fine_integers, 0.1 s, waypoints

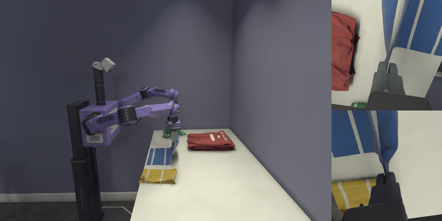R 547 -132 976, 3 0 -100, 100 1 3, 3. L 550 132 1024, 3 0 -100, -100 -1 -3, 3. Base. Camera 559 -1463 1456, -4 98 -21, 100 4 -3
54724,-13172,97554,21896,22206,331,296,55039,13189,102423,-22187,21928,-397,329,0,0,0

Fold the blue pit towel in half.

58899,-13237,93081,22032,22361,-22,0,59426,13241,97337,-21958,21644,-933,488,-57,0,-11
